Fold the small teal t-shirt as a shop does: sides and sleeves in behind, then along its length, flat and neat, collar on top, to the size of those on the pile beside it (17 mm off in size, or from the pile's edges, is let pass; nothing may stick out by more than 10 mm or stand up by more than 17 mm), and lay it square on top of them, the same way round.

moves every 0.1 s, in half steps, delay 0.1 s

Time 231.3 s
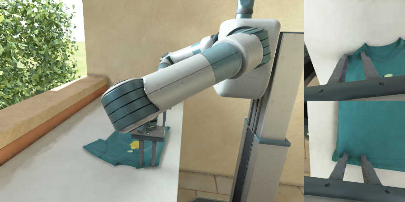C519 R515635526500600500401500517038e531547606 L500635433500600500401500517037e490539354

R502504501 L502504501
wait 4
R502504501500500500493 L503504499499500502493
hold
R502504501500500500493 L503504499500500500493
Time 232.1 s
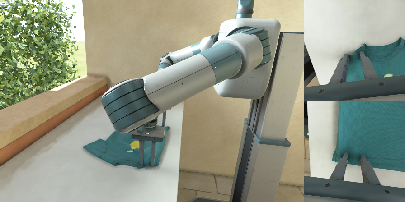C519 R515635526500600500401500517031e531547606 L500635433500600500401500517031e490539354

hold
R503504499500500500493 L500502500500500500493
hold
R502506501500500500493 L501504498497500501493
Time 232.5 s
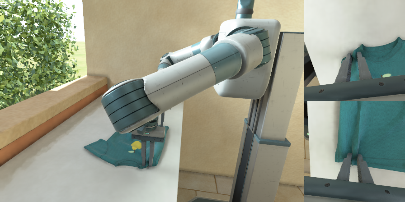C519 R515635526500600500401500516018e531547606 L500635433500600500401500517017e490539354

hold
R502504501500500500496 L503504499500500500496
hold
R502504501500500500497 L503504499500500500497
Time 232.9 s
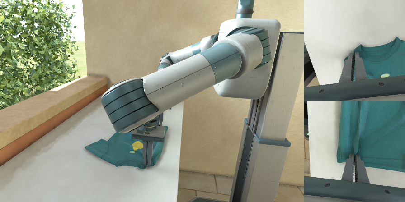C519 R515635526500600500401500516005e531547606 L500635433500600500401500517005e490539354

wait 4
R502506501500500500504 L503506499500500500504
hold
R502504501 L503504499
hold
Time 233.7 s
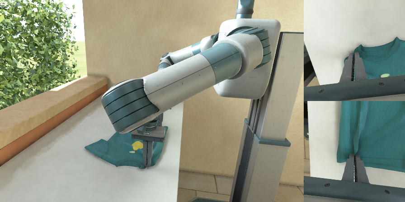C519 R515635526500600500401500516004e531547606 L500635433500600500401500517004e490539354

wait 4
R502506501
hold
R502504501
hold
hold
R502488501 L501488498
R499472502 L499472497498498499500
R496452503 L495452497
R496438503 L494438499
R494428503 L492430498
